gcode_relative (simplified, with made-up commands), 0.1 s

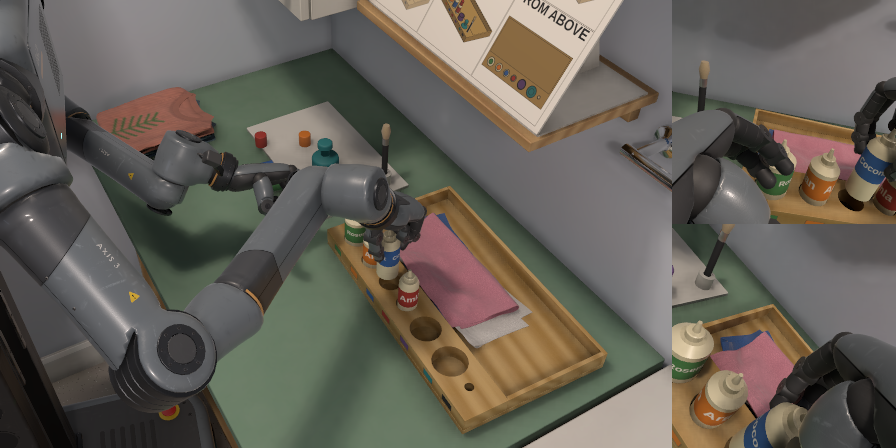R 567 -124 126, -1 2 -100, 85 53 0, 28, tips 17 23 123, 25 68 125, 6 67 125, -14 43 56. L 451 -23 124, 40 -67 -62, -88 -48 -5, 56, tips 17 -10 124, 27 -83 125, 6 -83 125, -13 -40 67. Camera 260 -930 991, 19 70 -69, 96 -27 -1

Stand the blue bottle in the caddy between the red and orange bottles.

T1 G91 G1 X1.0 Y0.6 Z-4.0 A0.0 B0.0 C0.0 S13.9
